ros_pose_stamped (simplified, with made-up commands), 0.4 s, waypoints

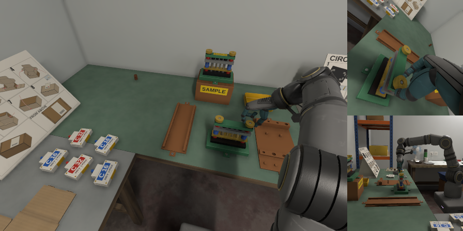R 469 13 932, 0 -1 -100, 31 95 -1, 13, tips 10 20 104, 13 55 105, 5 36 59. Base. Camera 20 178 1345, 71 17 -69, 23 -97 0
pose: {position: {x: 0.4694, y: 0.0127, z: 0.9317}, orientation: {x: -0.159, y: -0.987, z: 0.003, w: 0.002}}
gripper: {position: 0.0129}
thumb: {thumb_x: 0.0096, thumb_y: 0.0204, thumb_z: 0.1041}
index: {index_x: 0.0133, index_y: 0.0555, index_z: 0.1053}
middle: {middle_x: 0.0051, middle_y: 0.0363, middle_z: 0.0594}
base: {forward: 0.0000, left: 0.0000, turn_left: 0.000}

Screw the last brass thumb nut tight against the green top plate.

pose: {position: {x: 0.4680, y: 0.0112, z: 0.9316}, orientation: {x: -0.597, y: -0.802, z: 0.002, w: 0.005}}
gripper: {position: 0.0000}
thumb: {thumb_x: 0.0156, thumb_y: 0.0354, thumb_z: 0.1001}
index: {index_x: 0.0149, index_y: 0.0404, index_z: 0.1009}
middle: {middle_x: 0.0052, middle_y: 0.0364, middle_z: 0.0560}
base: {forward: -0.0001, left: 0.0000, turn_left: 0.000}
